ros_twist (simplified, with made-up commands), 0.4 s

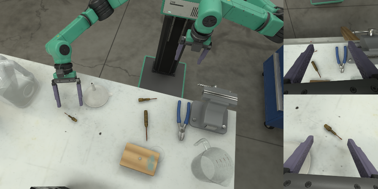R 621 -427 47, 67 21 -71, 28 -96 -1, 80. L 390 22 201, 0 0 -100, 0 100 0, 80. Camera 886 -117 836, -43 -2 -90, -19 98 7

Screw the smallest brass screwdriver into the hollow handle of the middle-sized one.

right_twist: {linear: {x: 0.006, y: 0.006, z: -0.004}, angular: {x: -0.01, y: 0.00, z: 0.02}}
right_gripper: {position: 0.080}
left_twist: {linear: {x: 0.000, y: 0.000, z: 0.000}, angular: {x: 0.00, y: 0.00, z: 0.00}}
left_gripper: {position: 0.080}
